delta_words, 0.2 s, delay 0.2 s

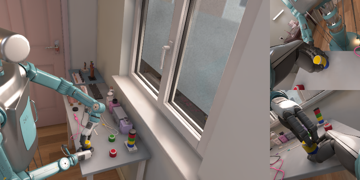R -199 967 943, -5 37 93, 100 0 6, 24, tips 15 20 124, 16 73 125, 6 45 63. L -200 917 946, 0 100 0, 37 0 93, 43, tips 20 -17 125, 23 -76 125, 5 -75 126. Base. Camera 980, 5 49 87, 99 -11 0

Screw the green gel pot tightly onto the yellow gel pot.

R down 1 tipaway 0 close 15t501528492i503474492m500500500 L right 53 up 29 away 37 ccw 31 open 11t495505500i501494500m501494500 B500500500
